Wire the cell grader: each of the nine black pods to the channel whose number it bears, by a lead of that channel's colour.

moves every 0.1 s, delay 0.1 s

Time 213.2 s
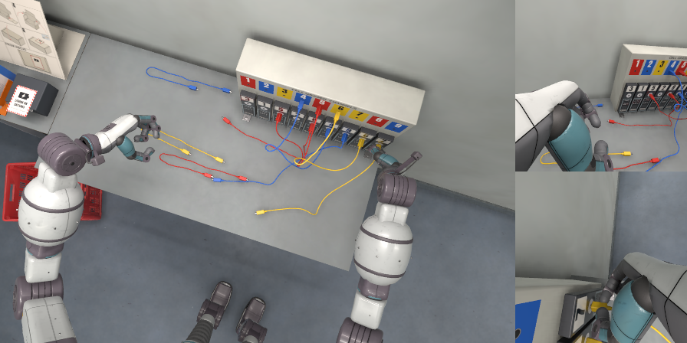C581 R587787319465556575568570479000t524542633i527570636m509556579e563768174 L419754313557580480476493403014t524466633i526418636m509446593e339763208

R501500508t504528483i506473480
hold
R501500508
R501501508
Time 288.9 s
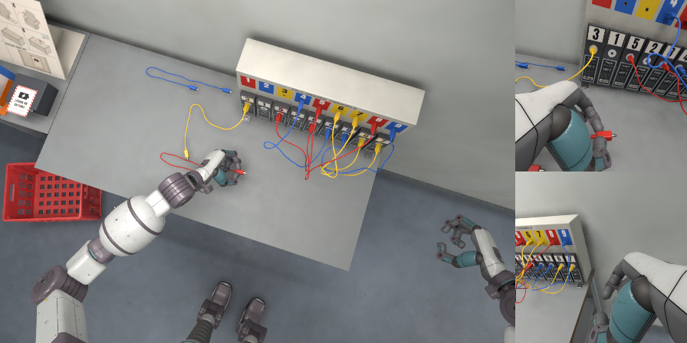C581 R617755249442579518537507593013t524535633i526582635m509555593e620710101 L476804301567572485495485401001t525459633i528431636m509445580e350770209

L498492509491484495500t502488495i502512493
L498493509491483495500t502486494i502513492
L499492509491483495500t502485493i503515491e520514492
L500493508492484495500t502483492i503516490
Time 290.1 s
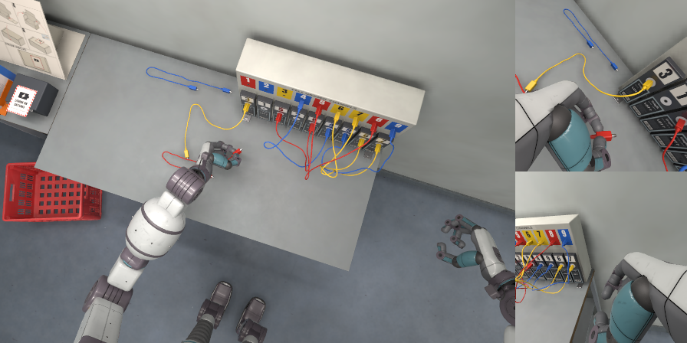C581 R617755249442579518537507593013t524535633i526582635m509555593e620710101 L476794315582555516550444434000t524458633i527431636m509445579e378787200

L508494510489485496500i503517490
L510494510489485495500
L512495510488486494500
L514497509488486494500e534500512
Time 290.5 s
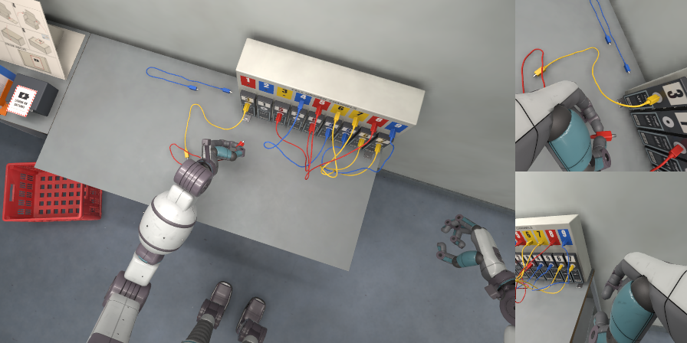C581 R617754249442579518537507593013t524535633i526582635m509555593e620710101 L479792319582552525557430457000t524458633i527431636m509445579e392789203

L516496510488487493500e521495519
L517497512488488492500e517494520
L517497516489489491500t503485493i503515491e518494520
L519497518490490490500t504484492i504516490e514492522
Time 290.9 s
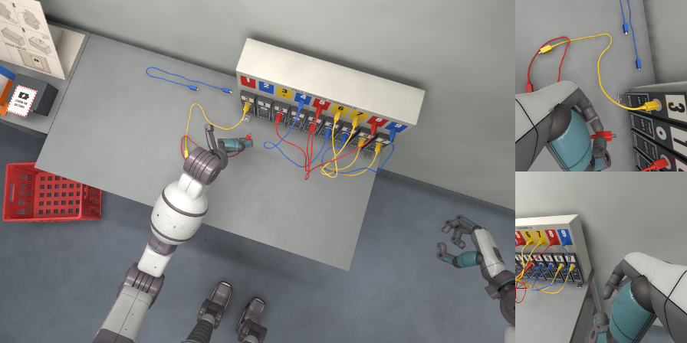C581 R617755249442579518537507593013t524535633i526582635m509555593e620710101 L486790324582547532554418481000t524458633i527431636m509445579e403788210

L520496524493492492500t503485493i502515491m500499499e513490524
L519497528496496495500i502516490e516488525
L515499526t503484492e509488524
L510500522i498516489e503489520
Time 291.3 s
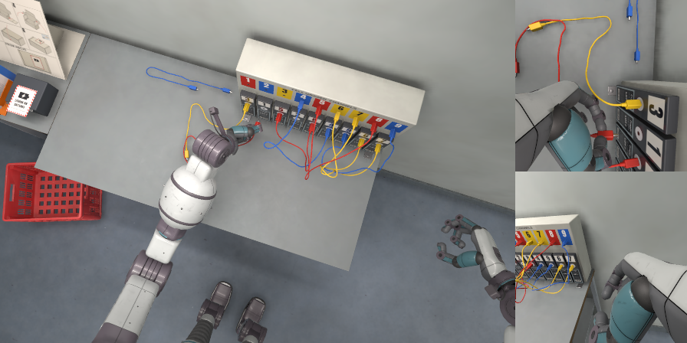C581 R617755249442579518537507593013t524535633i526582635m509555593e620710101 L494789335584542535547412494000t525458633i531431636m509444578e410784220

L504500512e501494511
L501499504t502482491i504518489
Lt501484493i504516491
Lt500488495i502512493
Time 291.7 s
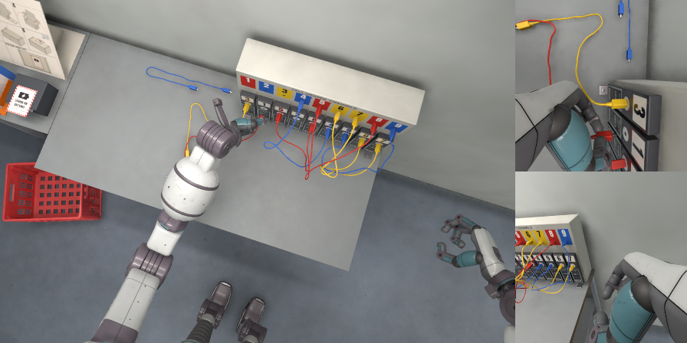C581 R617755249442579517537507593013t524535633i526582635m509555593e620710101 L496789340584542535547412494001t525459633i527431636m509444578e411781225

Lt500491497i502510495
hold
hold
hold
L500500500
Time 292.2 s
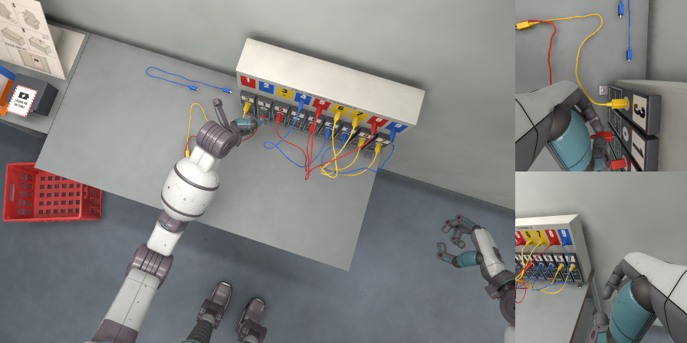C581 R617755249442579518537507593013t524535633i526582635m509555593e620710101 L496789340584542535547412493001t523458634i527431637m509444578e411781225

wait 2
L502499505497496501500
L503498509494493502500
L503498509495495502500t502490496i502511494m500500501
L502501507t502491496i502510494
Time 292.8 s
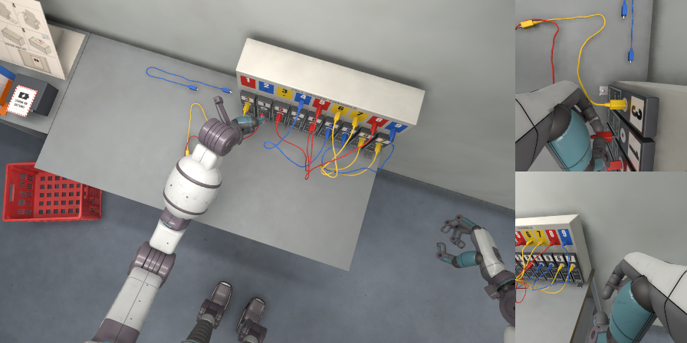C581 R617754249442579518537507593013t524535633i526582635m509555593e620710101 L496788342581544537548412499001t523458634i527431637m509444578e414780227

L502500505t502489495i502511493
L501499505t502491496i502510494
L501500505t502489496i503511494
L502500506t502488495i503513493
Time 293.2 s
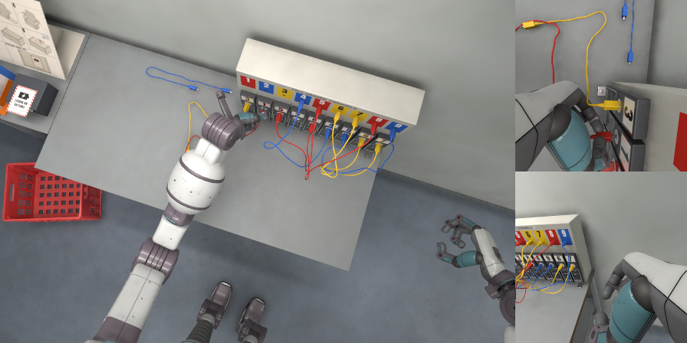C581 R617755249442579518537507593013t524535633i526582635m509555593e620710101 L497789344580546538549413502001t523458633i527431637m509444579e416778230

Lt503486494i503514492
Lt503485493i501516490
Lt504483492i499517489
hold
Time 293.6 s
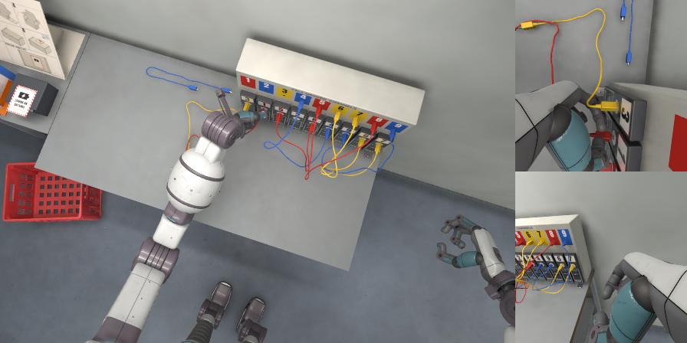C581 R617754249442579518537507593013t524535633i526582635m509555593e620710101 L497789345580546538549413502000t522458633i534432636m509444579e416778230

hold
Li502518489
hold
hold
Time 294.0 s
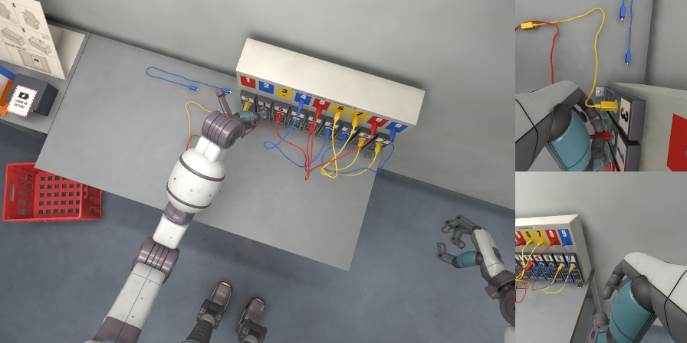C581 R617755249442579518537507593013t524535633i526582635m509555593e620710101 L497788345580546538549413502000t521458633i528431637m509444579e416778231

hold
hold
hold
hold
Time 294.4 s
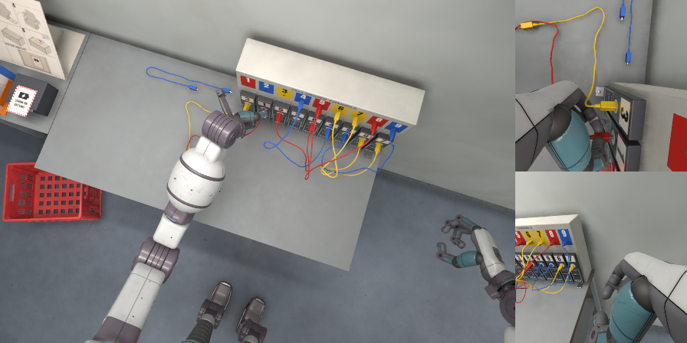C581 R617755249442579518537507593013t524535633i526582635m509555593e620710101 L497789345580546538549413502000t522458633i527431637m509444579e416778231

hold
L502500501499500500500t505479489i505521486
L502500501499499501500t506472484i506527480
L502500501499499501500t507471483i507528479e497497505
L502500501499499500500e493496507
L501500503i507529478e495496506
